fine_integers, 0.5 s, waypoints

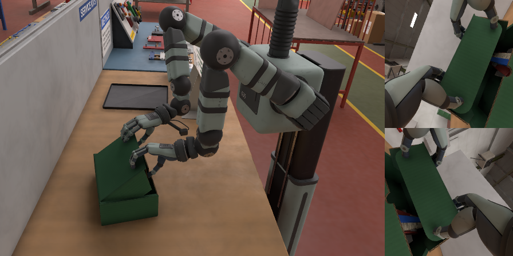R 503 -37 149, 60 4 -80, 72 41 56, 53, tips 13 7 105, 18 73 105, 3 72 105, -11 67 103. L 495 116 150, 60 3 -80, -75 35 -56, 47, tips 13 -11 105, 17 -73 106, 3 -67 106, -10 -64 102. Base. Camera 606 914 747, -26 -83 -49, -96 27 7
50295,-3737,14881,13810,21723,5069,5337,1281,667,10482,1764,7306,10522,328,7223,10515,-1070,6748,10251,49476,11579,14960,-14699,20898,-4620,4651,1309,-1087,10505,1744,-7291,10555,301,-6706,10575,-1049,-6415,10205,0,0,0

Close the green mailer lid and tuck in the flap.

49882,-3888,13157,13075,20610,5891,5264,1263,687,10482,1810,7266,10526,329,7244,10517,-1073,6727,10249,49013,11373,13222,-13810,19853,-5345,4586,1334,-959,10488,1710,-7179,10554,388,-6503,10568,-1053,-6472,10199,-9,-13,2
